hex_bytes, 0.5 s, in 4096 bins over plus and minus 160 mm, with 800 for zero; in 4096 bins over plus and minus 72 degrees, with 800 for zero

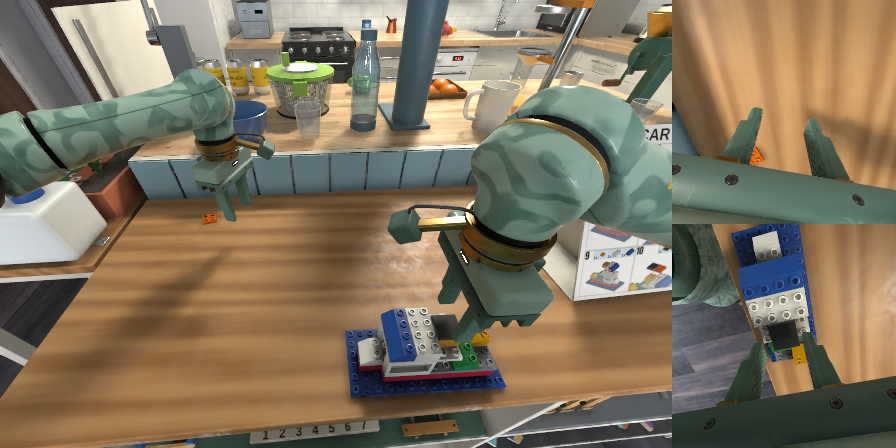R 146 299 168, 0 100 0, -6 0 100, 39. L -204 344 432, 0 100 -1, -29 -1 -96, 45. Base. Head 10 42. Camera 434, 0 67 74, 100 0 0

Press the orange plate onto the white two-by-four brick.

800800800800800800A5F2FA69789E806808469966800800800800800
